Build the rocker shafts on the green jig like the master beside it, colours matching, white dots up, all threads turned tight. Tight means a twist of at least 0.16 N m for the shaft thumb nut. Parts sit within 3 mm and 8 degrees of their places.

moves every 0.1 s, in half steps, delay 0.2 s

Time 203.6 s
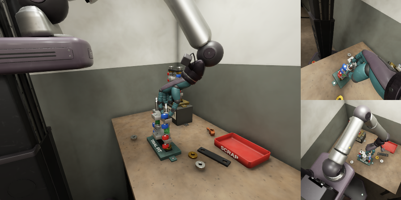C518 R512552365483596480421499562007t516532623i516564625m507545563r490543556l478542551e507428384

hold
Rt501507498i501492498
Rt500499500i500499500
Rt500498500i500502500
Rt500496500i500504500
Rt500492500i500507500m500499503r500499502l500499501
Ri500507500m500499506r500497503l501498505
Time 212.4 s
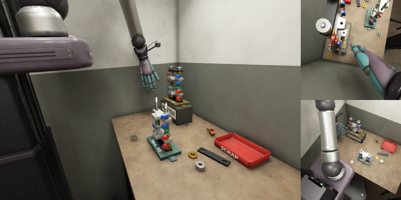C518 R502537473520571567509567426030t555604575i526644597m504653602r482642602l461620588e471407415

R559536543519502495500
R549530531515502497500
R535522520
R519512509505500497500
hold
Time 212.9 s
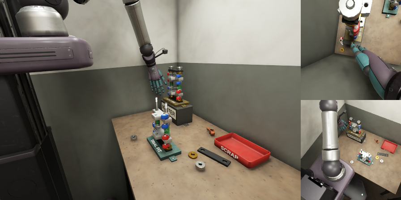C518 R515543485524559577511578438030t555604575i526644597m504653602r482642602l460621588e477418420

hold
R500498498
hold
hold
hold
R512490502504502499500
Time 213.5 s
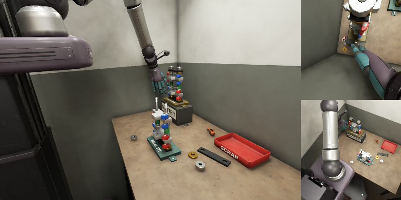C518 R517545487524557579512579439030t555604575i526644597m504653602r482642602l460621588e477420421

R529482507508502499500
R552480513513502496500
R570488517517502495500l500499501
R571508525519502495500l500502497
R563530532517502497500
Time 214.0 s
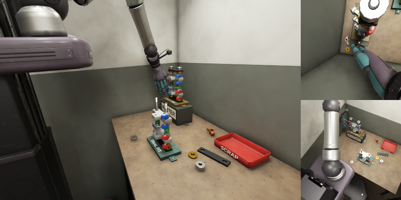C518 R523543489526553581512581443030t555604575i526644597m504653602r482642602l460621588e480420419

R548550537513502496500
R538562539511502498500
R529564534509500497500
R521562528r500503496
R515556519504500499500
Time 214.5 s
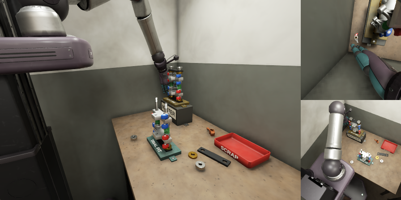C518 R534550496528544585513586451030t555604575i526644597m504653602r482642602l461621588e487432419

R510550512
R507546507
R503544505502500498500
R502540502
R500534500
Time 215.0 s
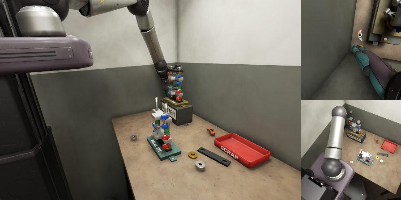C518 R537561500528542586514587453030t555604575i526644597m504653602r483642602l461621588e489445422

R500522498
hold
R498504498
hold
hold
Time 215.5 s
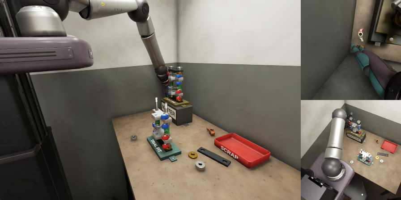C518 R537567501528541587514587454030t555604575i526644597m504653602r483642602l461621588e489451423

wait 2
R498500498l500499501
R498504498l499502497
R496508497
R496512499
R498512500
R498514498
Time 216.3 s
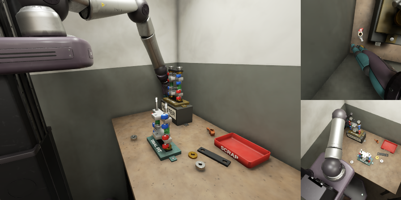C518 R537568501528542587514587453030t555604575i526644597m504653602r483642602l461620589e489452423

R499512496m500500501
R499508496
Rm501501500
R500498498m501500500
R500496498m500498501
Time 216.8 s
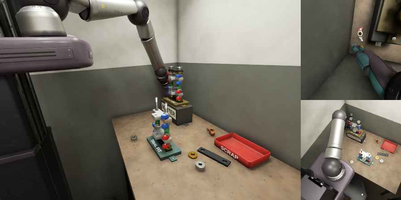C518 R537570501528542586514587453030t555604575i526644597m504653603r483642602l460621588e489455424

Rm500501497
hold
Rm500504494
Rm501504493
R493498495m501504493
